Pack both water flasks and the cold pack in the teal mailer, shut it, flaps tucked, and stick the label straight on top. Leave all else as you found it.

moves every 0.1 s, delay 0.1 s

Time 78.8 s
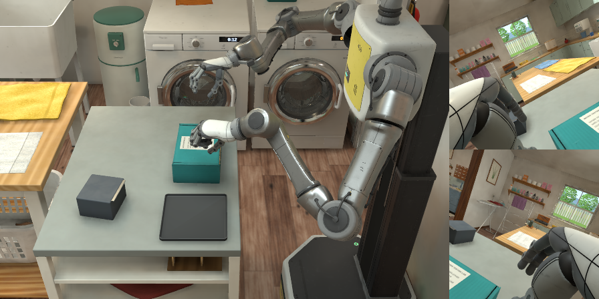C536 R487721650461587470410457492041t514522634i525579636m506579636r489580632e575693744 L487722560461588528590543492025t514478634i516420636m507453580r489456571e584728486

R503498508
L500500499500500501500
hold
R501499500
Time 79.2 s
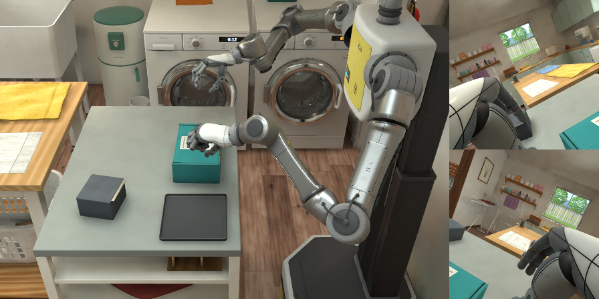C536 R487721653459587472411456493041t514522634i525579636m506579636r489580632e577693744 L486721557460587529589544491025t514478634i516420636m507453580r489456571e586727484

hold
hold
hold
hold
hold
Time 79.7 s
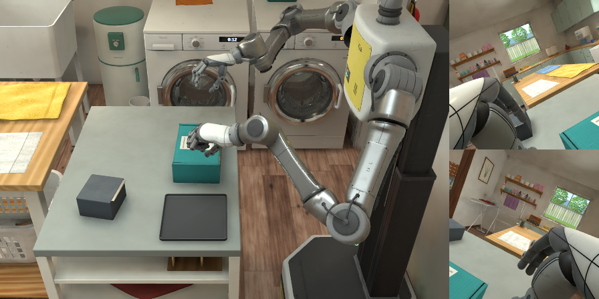C536 R487721653459587472411456493041t514522634i525579636m506579636r489580632e577693745 L486721557460587529589544492025t514478634i516420636m507453580r489456571e586727484

hold
R502499500
hold
hold
hold
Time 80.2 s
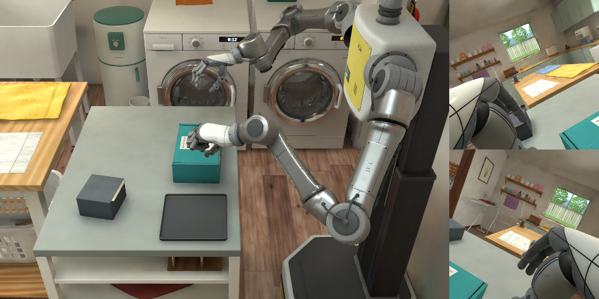C536 R487721653459587472411456493041t514522634i525579636m506579636r489580632e577693745 L486721557460587529589544492025t514478634i516420636m507453580r489456571e586727484

hold
hold
hold
hold
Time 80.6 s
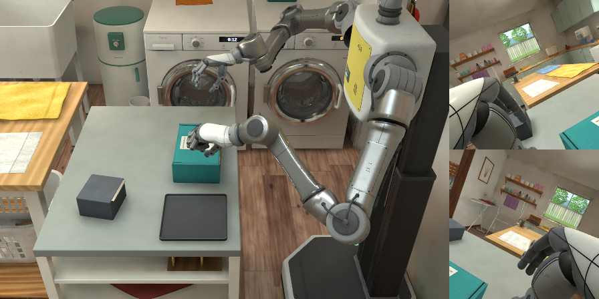C536 R487721653459587472411456493041t514522634i525579636m506579636r489580632e577693745 L486721557460587529589544492025t514478634i516420636m507453580r489456571e586727484

hold
hold
hold
hold
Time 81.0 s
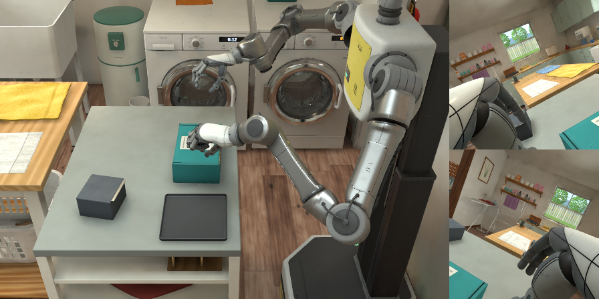C536 R487721653459587472411456493041t514522634i525579636m506579636r489580632e577693745 L486721557460587529589544492025t514478634i516420636m507453580r489456571e586727484

done
